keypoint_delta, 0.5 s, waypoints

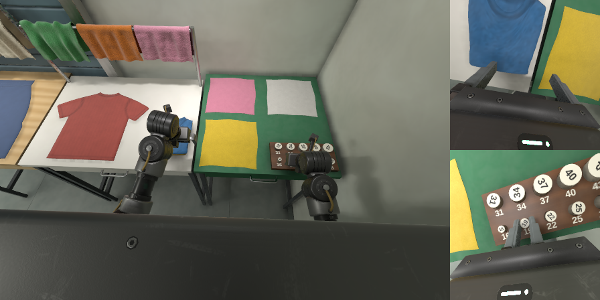R 285 713 343, 5 88 48, 99 0 -11, 18. L -179 660 397, 1 96 29, 100 0 -4, 110. Base. Camera 1563, 0 88 48, 100 0 0

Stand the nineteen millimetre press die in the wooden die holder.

R500509500505501499495501500
